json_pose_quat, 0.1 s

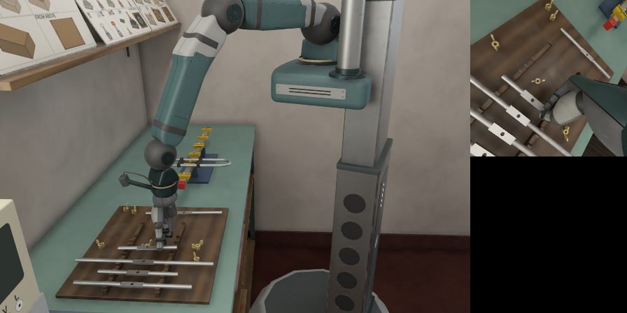R 293 515 48, -22 56 -80, 29 -74 -60, 0, tips 16 38 124, 16 58 125, 6 44 65. Base. Camera -258 1147 623, 43 -82 -39, -89 -46 -3
{"arm": {"position": [0.293, 0.515, 0.048], "rotation": [0.310, -0.932, -0.178, 0.061], "gripper": 0.000, "thumb": [0.016, 0.038, 0.124], "index": [0.016, 0.058, 0.125], "middle": [0.006, 0.044, 0.065]}, "base": [0.000, 0.000, 0.000]}

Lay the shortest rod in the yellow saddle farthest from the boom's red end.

{"arm": {"position": [0.294, 0.514, 0.068], "gripper": 0.001, "thumb": [0.016, 0.046, 0.121], "index": [0.017, 0.050, 0.123], "middle": [0.006, 0.044, 0.063]}}
